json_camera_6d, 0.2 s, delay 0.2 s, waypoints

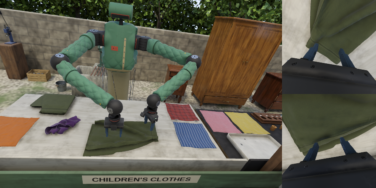R -170 253 896, -12 86 49, 99 7 13, 71. L 54 224 1022, -12 87 48, -50 -48 73, 68. Base. Camera 1565, 12 -87 -48
{"right": {"position": [-0.170, 0.253, 0.896], "rotation": [-0.081, -0.501, 0.862, 0.989, 0.066, 0.132], "gripper": 0.071}, "left": {"position": [0.054, 0.224, 1.022], "rotation": [-0.860, 0.151, -0.487, -0.495, -0.477, 0.726], "gripper": 0.068}, "base": [0.000, 0.000, 0.000]}

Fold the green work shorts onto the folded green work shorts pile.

{"right": {"position": [-0.162, 0.255, 0.901], "rotation": [-0.078, -0.500, 0.862, 0.988, 0.074, 0.132], "gripper": 0.071}, "left": {"position": [0.012, 0.197, 1.049], "rotation": [-0.694, 0.273, -0.666, -0.709, -0.418, 0.568], "gripper": 0.068}, "base": [0.000, 0.000, 0.000]}
